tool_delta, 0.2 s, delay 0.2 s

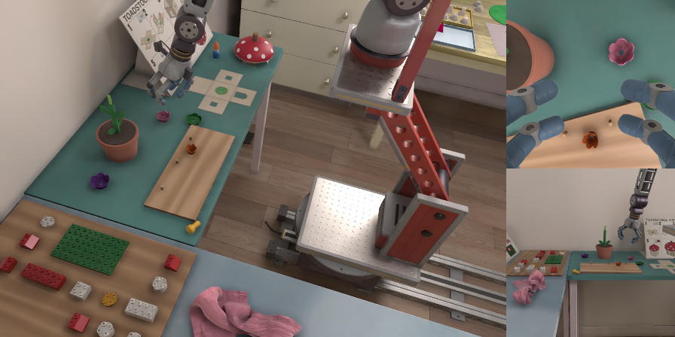R -191 794 943, -31 95 -4, 57 22 79, 54, tips 18 -36 137, 18 34 133, -18 34 133, -18 -34 133. Camera 938, 6 76 65, 100 -8 0

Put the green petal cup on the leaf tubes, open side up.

R477565535482488540497t500501499i500499500m500500500r500500501
